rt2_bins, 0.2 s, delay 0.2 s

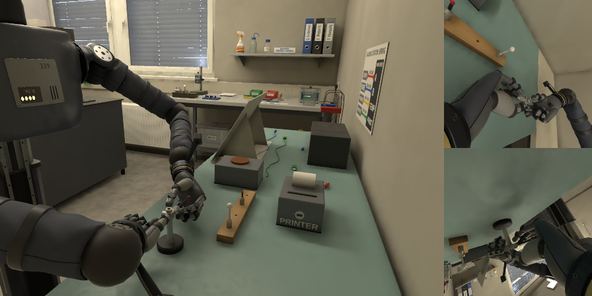R 530 -47 930, -6 100 -1, -72 -5 -69, 17, tips 15 31 124, 24 63 126, 6 63 126, -10 40 66, -22 40 59. L 523 19 929, 8 -100 0, -85 -7 53, 17, tips 15 -30 124, 23 -62 126, 7 -63 126, -10 -40 66, -21 -39 60. Camera 853 -439 1244, -41 86 -29, 90 44 2

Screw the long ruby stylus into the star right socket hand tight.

0 128 128 128 128 128 128 247 128 129 128 128 126 128 128 126 128 128 128 128 128 128 128 128 128 128 128 128 128 245 128 126 128 128 130 128 128 130 128 128 128 128 128 128 128
